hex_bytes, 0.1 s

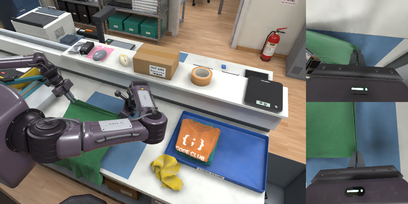R -177 882 746, -43 88 18, 39 0 92, 3. L -479 881 874, 43 88 -19, 39 0 92, 3. Base. Camera 975, -1 72 70, 100 1 0

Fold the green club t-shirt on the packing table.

8007FB7FD800800800F657FE7FB7FE800800800F3A800800800
